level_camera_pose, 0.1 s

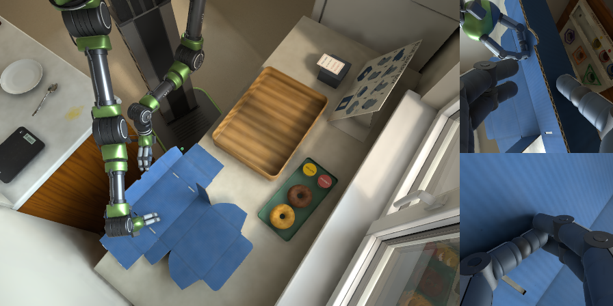R -362 1307 218, 54 77 35, 75 -62 22, 0, tips 0 1 141, 12 6 147, -12 10 148. L -398 1232 428, -2 44 -90, 1 90 44, 35, tips 0 27 145, 12 -24 147, -12 -24 147. Base. Camera 2120, -3 93 37, 100 3 0
R410827305554577535575438522000t500500500i500500500m500500500 L400808357498544410501590544035t500500500i500500500m500500500 B500500500

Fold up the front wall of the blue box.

R409829306553577536576438522000t500497502i500495498m500490497 L400810368491549413505587548034t500498500i500499500m500499500
